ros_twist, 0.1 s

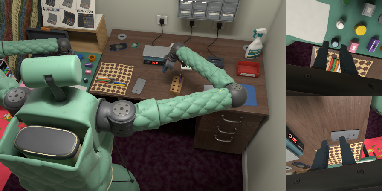R 692 -345 338, -1 40 -92, -100 -1 0, 23. L 624 288 335, 0 0 -100, 100 0 0, 23. Base. Camera -483 -491 1673, 57 15 -81, 19 -98 -5

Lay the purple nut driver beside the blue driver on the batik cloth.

right_twist: {linear: {x: 0.020, y: -0.154, z: 0.023}, angular: {x: 0.38, y: 0.03, z: 0.00}}
right_gripper: {position: 0.023}
left_twist: {linear: {x: 0.000, y: 0.000, z: 0.000}, angular: {x: 0.00, y: 0.00, z: 0.00}}
left_gripper: {position: 0.023}
cmd_vel: {linear: {x: 0.000, y: 0.000}, angular: {z: 0.00}}
